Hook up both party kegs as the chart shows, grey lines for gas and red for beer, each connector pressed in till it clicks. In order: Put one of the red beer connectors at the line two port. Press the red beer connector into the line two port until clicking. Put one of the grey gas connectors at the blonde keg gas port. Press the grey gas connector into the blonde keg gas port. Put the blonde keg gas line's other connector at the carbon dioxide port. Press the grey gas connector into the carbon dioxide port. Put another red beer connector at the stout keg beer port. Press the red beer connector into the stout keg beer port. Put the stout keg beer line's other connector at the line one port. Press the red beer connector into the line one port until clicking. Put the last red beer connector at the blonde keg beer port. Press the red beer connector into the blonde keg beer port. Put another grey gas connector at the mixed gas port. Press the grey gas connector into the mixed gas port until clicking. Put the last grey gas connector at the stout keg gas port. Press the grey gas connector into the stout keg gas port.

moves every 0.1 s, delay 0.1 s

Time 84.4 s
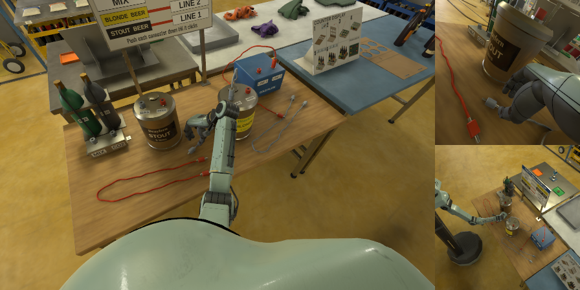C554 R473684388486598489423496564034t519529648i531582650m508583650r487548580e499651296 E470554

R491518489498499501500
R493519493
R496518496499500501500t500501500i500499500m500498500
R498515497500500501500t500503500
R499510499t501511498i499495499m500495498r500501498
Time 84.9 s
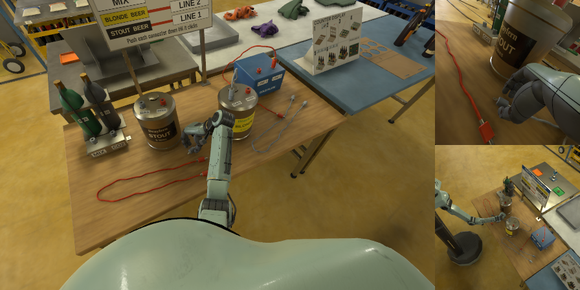C554 R469693384484598486422496563033t519530648i531582650m508583650r487548580e497653292 E470554

R500505500t500500501i500501500m500499500r500501500
Rt500498500i500500501r500500501
hold
Rt500501500i500499500m500499500
Rt500504500i500496499m500496500
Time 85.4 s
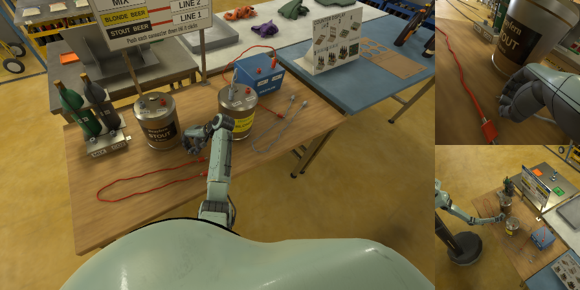C554 R469695383483598487422495563029t520532648i531581650m508580650r487549580e497654291 E470554

Ri500494499
Rt500504500i500495500m500496500
Ri500496500m500496500
Rt500503500i500496500m500496500
Rt500499500i500501500m501500500
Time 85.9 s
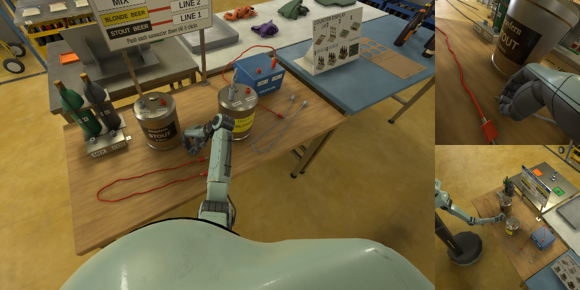C554 R469695383483598487422495563019t520537649i531575650m508575650r487548580e497654291 E470554

Rt501509498i499497499m500497499r500500498
Rt502519494i499493497m500493497r500500496
R500500500t502525491i498488496m499489495
Rt502522492r500500496
Rt502522492i498488496m499489495r500500497
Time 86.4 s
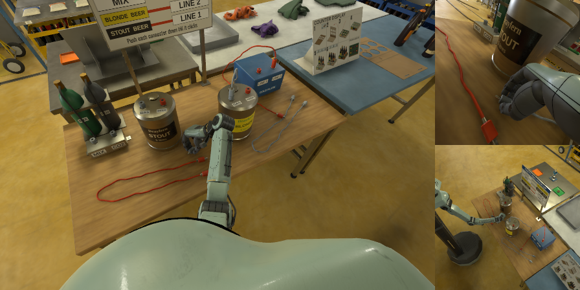C554 R469695383483598487422495563015t520539648i530574649m508574649r487549577e497654291 E470554

Rr500500497
Rr500501497
Rr500501497
R500498501
R502490502r500501497
